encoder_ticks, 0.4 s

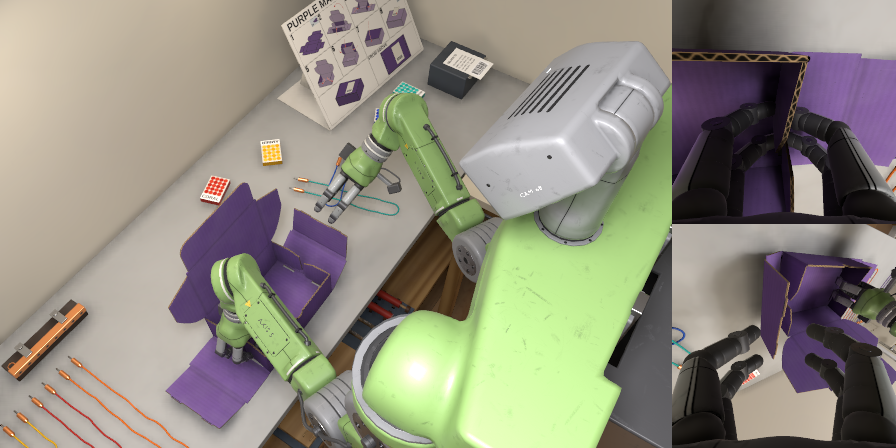R joints 27 -18 54 77 94 -137 -58, 480 -224 945, 29 57 -77, -21 82 53, 48, tips 18 -32 146, 18 32 147, -18 32 147, -18 -33 146. L joints -18 -6 46 54 33 -119 -31, 485 93 797, 1 12 -99, -1 99 12, 0, tips 18 -1 142, 18 -15 144, -18 -6 141, -18 8 142. Torso joints 745. Base. Camera 1 453 2043, 33 -48 -81, -83 -56 0
2359,1839,2662,2921,3118,490,1391,48,18,-32,146,18,32,147,-18,32,147,-18,-33,146,1839,1984,2569,2665,2428,698,1691,0,18,-1,142,18,-15,144,-18,-6,141,-18,8,142,745,0,0,2048

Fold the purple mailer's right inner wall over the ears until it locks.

2383,1850,2653,2911,3129,489,1361,48,18,-32,146,18,32,147,-18,32,147,-18,-33,146,1838,1991,2554,2659,2415,715,1685,0,18,-14,134,18,2,138,-18,5,136,-18,-4,136,744,0,0,2048
